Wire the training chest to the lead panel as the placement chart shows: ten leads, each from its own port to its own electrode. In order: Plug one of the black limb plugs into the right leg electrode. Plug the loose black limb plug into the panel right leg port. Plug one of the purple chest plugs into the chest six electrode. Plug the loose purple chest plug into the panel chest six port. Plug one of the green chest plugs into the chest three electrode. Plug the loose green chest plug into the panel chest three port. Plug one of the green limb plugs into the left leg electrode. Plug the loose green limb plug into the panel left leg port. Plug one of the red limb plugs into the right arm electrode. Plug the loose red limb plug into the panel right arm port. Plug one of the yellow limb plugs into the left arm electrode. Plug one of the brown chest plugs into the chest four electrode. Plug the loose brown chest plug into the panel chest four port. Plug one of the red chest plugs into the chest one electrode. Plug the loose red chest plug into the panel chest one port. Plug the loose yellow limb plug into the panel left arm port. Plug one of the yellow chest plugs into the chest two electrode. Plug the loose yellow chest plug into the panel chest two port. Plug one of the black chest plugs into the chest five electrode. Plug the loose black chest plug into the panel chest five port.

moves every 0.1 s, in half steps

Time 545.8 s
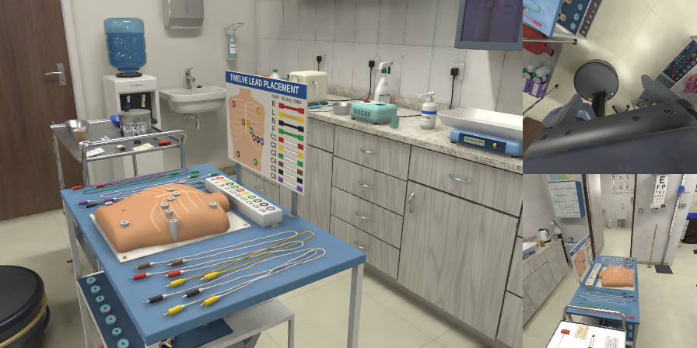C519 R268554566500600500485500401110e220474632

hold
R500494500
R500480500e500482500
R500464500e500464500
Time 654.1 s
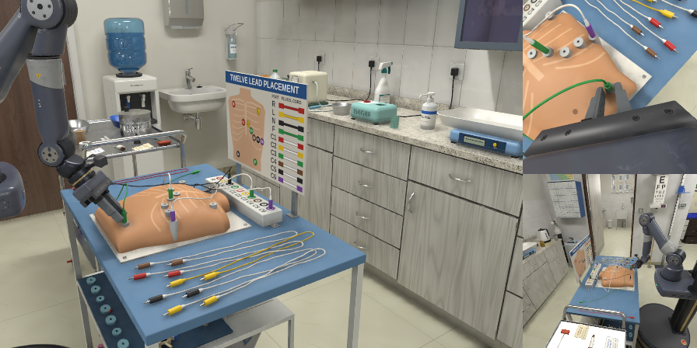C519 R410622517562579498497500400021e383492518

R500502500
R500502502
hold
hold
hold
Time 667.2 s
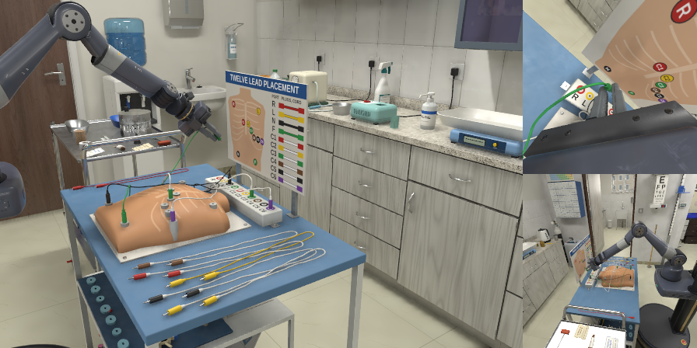C519 R466594618567568530573433490011e374500562

R516502467521528513500
R516504469521526513500
R518508469521526513500
R518510469521528513500
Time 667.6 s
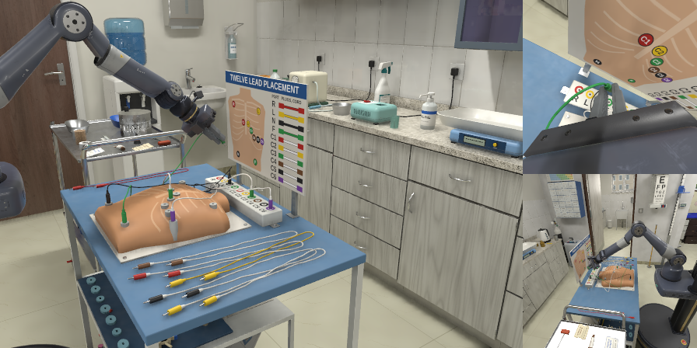C519 R470595612566570528575443468011e377500559

R515514471521526513500
R515516471521526513500
R515518473521526513500
R514522475521528513500
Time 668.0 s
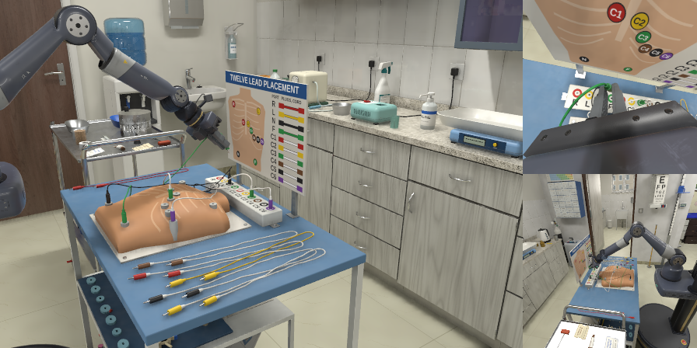C519 R474600605563573526570460441011e380503557

R514526477521526513500
R513530479521526513500
R511532480523526516500
R510532484521524513500
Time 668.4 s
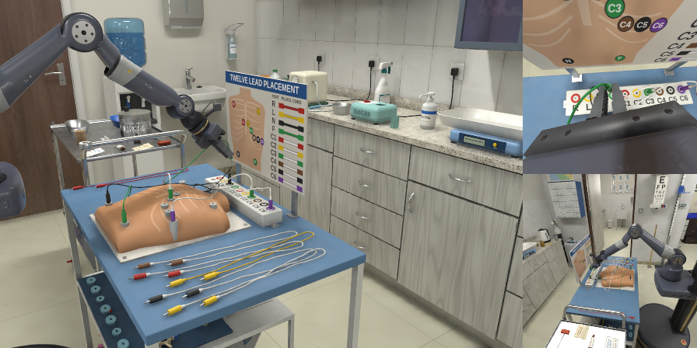C519 R477606601560575526560479423011e384507556

R510536486521526513500
R507540487521524515500
R507544489518520512500
R504546493512514509500
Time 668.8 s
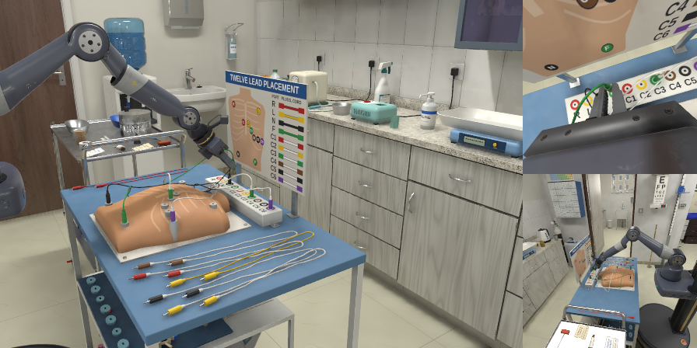C519 R479615598557578527547497412011e389513555

R503542497505508505500
R503532497501502504500
R500516498500500502500
hold
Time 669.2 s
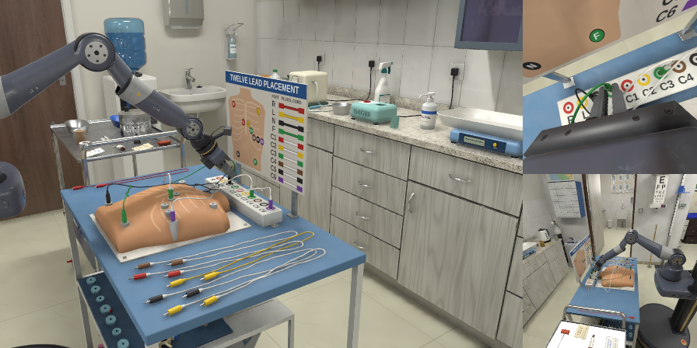C519 R480623598555579527543500410011e391519555

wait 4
R498498500
hold
hold
R498498500
hold
hold
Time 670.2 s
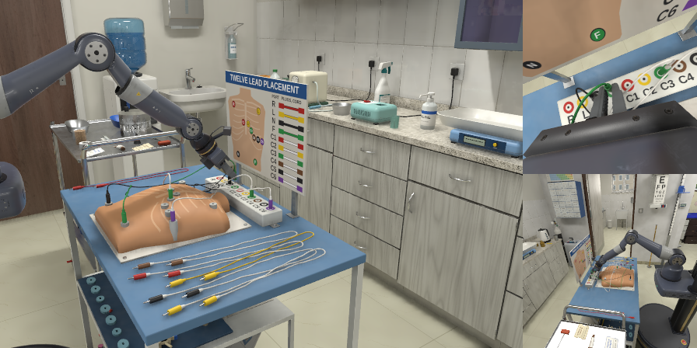C519 R479623598555579527543500410011e391519556

R498504500
R496510501
R496512501
R498512500
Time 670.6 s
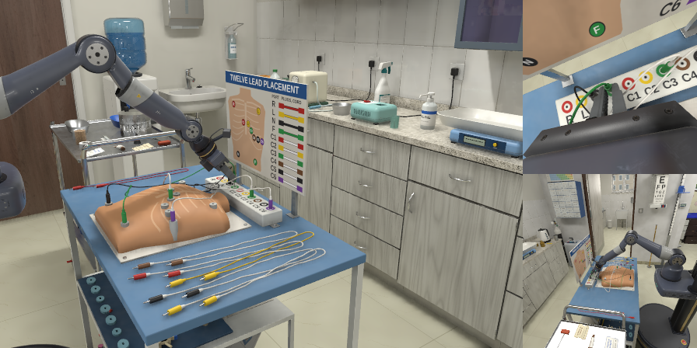C519 R479625598555579527543500410011e391520556

R500510498
R500508498
R500506500
R500506500
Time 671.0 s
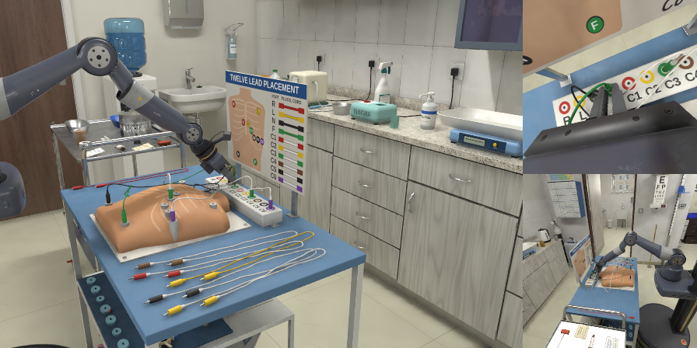C519 R479627598555579527543500410011e392522556

R500504500
hold
hold
R500520498
R499536498
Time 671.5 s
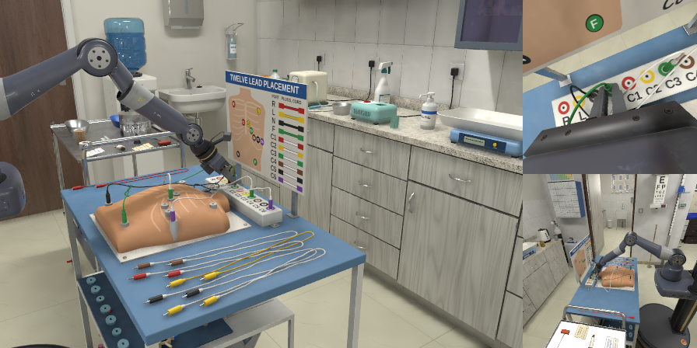C519 R479628598555579527543500410011e392523557

R499534498
R497532497
hold
R499528498
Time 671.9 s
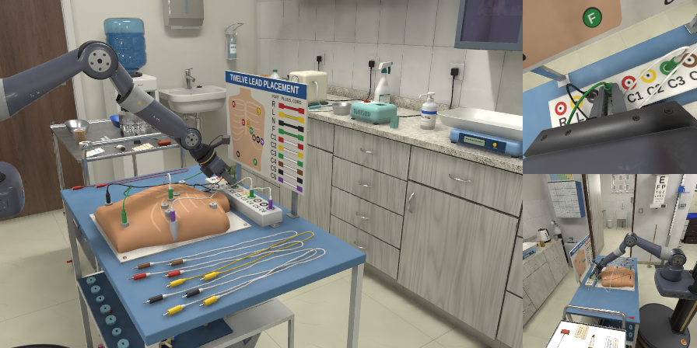C519 R479630598557577528543500410011e393524557

R499514498
R499498498
R499496498
hold
